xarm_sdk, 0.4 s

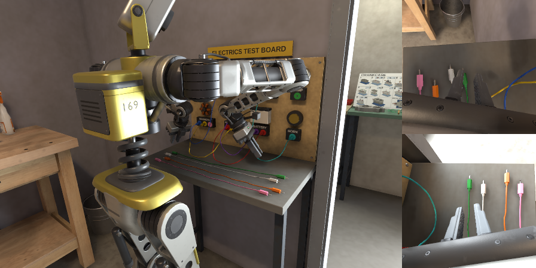R 410 -191 94, 17 -53 -83, -95 -31 0, 21. L 393 255 76, 16 54 -82, 95 -30 -1, 21. Base. Camera -417 -600 461, 73 62 -29, 63 -77 -5
right.set_servo_cartesian([410.4, -191.5, 93.7, -179.7, -34.0, -72.4])
right.set_gripper_position(158)
left.set_servo_cartesian([392.5, 254.8, 76.4, -179.2, -34.6, 72.0])
left.set_gripper_position(158)
base.move(0.0, 0.0, 0.0)

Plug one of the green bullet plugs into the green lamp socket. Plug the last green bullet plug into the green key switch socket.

right.set_servo_cartesian([423.2, -257.1, 46.0, -179.9, -35.0, -84.4])
left.set_servo_cartesian([390.3, 251.2, 50.9, -179.2, -34.7, 88.9])
base.move(0.1, 0.0, 0.0)
